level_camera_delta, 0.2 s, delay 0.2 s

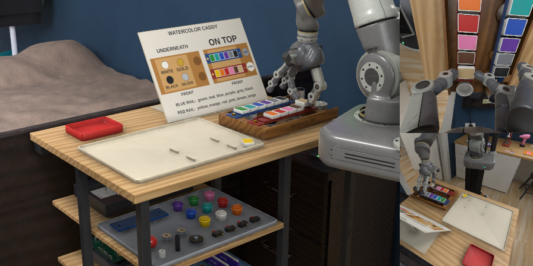R 308 559 1954, -2 100 3, -64 -4 77, 36, tips 0 -31 176, 30 113 166, 0 28 178, -30 114 166. Camera 639, 0 33 95, 100 1 0

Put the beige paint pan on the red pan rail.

R500507499500500500485t500503499i500501500m500496499r500500500
